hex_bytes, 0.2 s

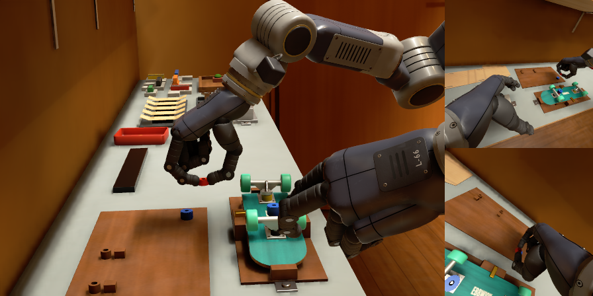R -35 273 830, 0 100 0, -100 0 -3, 2, tips 17 34 106, 18 58 107, 7 44 63, -10 43 56, -22 42 51. L 111 210 540, -3 71 71, 100 0 4, 92, tips 15 7 124, 24 -100 125, 7 -100 126, -10 -40 66, -22 -39 59. Base. Camera 331, -1 26 97, 100 3 0

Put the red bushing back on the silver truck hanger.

7526447C17F77FE81FFFD800800800800800800800800800800800800800800800800800800800800800094800800800800800800800800800800800800800800800800800800
